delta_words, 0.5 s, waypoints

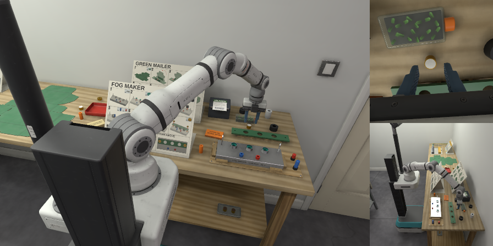R 370 684 1022, 0 100 0, 98 0 -20, 43. Base. Camera 734, 2 57 82, 100 -3 0

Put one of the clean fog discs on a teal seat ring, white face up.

R left 1 down 29 away 2 tipaway 0 B500500500
